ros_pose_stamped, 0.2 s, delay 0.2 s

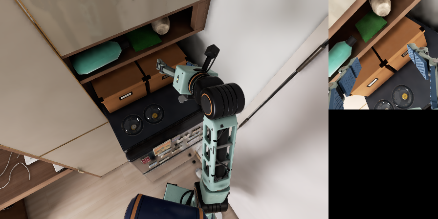R 417 223 1705, 68 48 -55, 37 -88 -31, 94. Camera 28 151 2189, 41 12 -90, 26 -97 -1
pose: {position: {x: 0.4165, y: 0.2230, z: 1.7055}, orientation: {x: -0.875, y: -0.104, z: -0.415, w: 0.225}}
gripper: {position: 0.0936}

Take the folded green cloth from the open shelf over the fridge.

pose: {position: {x: 0.4657, y: 0.2821, z: 1.6727}, orientation: {x: -0.861, y: -0.156, z: -0.450, w: 0.179}}
